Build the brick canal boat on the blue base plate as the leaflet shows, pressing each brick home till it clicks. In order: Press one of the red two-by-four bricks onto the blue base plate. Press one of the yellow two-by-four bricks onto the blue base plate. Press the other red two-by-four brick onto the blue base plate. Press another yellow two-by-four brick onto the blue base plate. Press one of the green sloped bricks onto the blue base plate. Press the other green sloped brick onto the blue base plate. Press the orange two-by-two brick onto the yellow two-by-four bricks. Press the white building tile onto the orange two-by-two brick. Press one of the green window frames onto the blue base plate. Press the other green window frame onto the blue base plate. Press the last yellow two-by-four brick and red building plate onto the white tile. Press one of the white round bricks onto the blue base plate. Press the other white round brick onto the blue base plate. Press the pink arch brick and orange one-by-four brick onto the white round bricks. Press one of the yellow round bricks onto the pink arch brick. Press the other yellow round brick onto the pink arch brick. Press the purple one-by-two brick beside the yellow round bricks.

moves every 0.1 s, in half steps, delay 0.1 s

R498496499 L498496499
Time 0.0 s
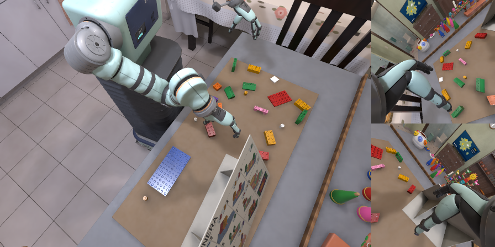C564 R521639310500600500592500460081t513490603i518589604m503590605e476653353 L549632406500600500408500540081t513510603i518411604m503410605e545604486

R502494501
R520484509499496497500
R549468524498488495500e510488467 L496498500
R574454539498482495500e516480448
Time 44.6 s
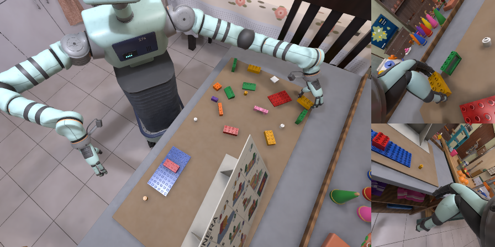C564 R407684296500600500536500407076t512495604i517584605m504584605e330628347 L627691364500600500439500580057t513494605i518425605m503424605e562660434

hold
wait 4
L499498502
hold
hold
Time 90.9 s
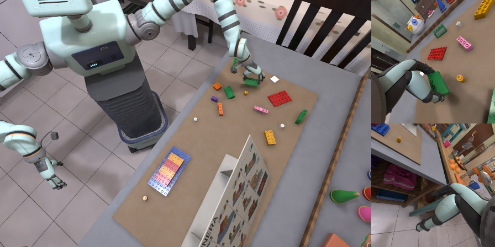C564 R369684284500600500537500407076t512495604i517584605m504584605e291628334 L570691395500600501403500522057t507491604i518422607m504421605e514602450

L458492427500506500500
L445494417500506500500
L440492419498506499500
L438490423
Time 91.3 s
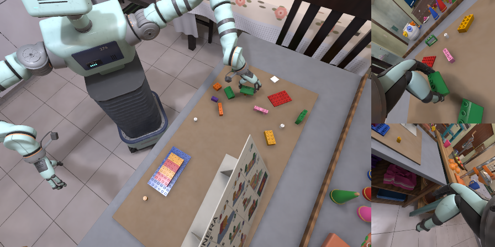C564 R368684284500600500537500407076t512495604i517584605m504584605e291628334 L561690381500600501403499526057t507491604i518422607m504421605e520616453

L430494417498506499500
L424494414500508500500
L424494419500508500500
L425494421500506500500
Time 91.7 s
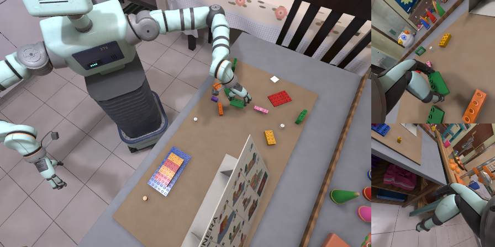C564 R369684284500600500537500407076t512495604i517584605m504584605e291628334 L545689360500600501405500530057t507491604i518422607m504421605e526645441

L424496425498506499500
L424496425497506501500
L424494425499506502500
L423494427500506500500
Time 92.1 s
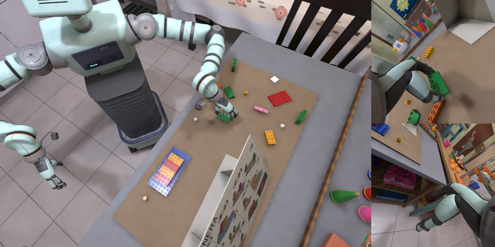C564 R369684284500600500537500407076t512495604i517584605m504584605e291628334 L528689343500600500406500534057t507491604i518422607m504421605e523654422

L423494427498506499500
L423494427498506499500
L422496429499506502500
L422494429499506502500
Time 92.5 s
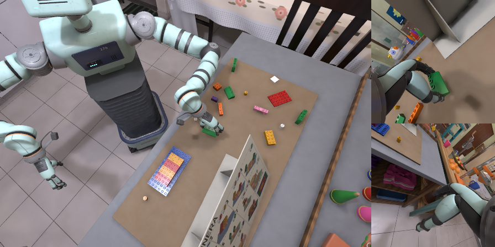C564 R368684284500600500537500407076t512495604i517584605m504584605e291628334 L511688326501600500408500539057t507491604i518422607m504421605e516657402

L422492429500506500500
L422492429498506499500
L423494427497506501500
L423492427497506501500
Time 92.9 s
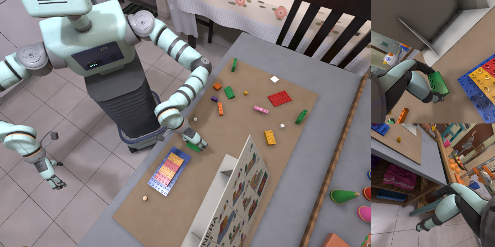C564 R368684284500600500537500407076t512495604i517584605m504584605e291628334 L494687309500600500410500543057t507491604i518422607m504421605e503658384

L425492428497506501500
L425492428
L426492426498504499500
L427492427498506499500
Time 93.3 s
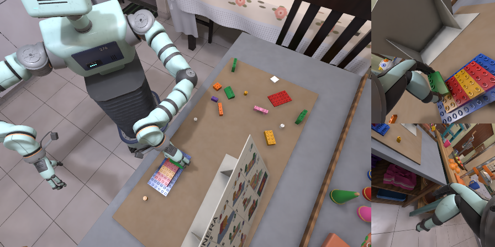C564 R368684284500600500537500407076t512495604i517584605m504584605e291628334 L477686292500600500411500546057t507491604i518422607m504421605e485654369

L431496424
L436502426497504501500
L456516450
L479528478
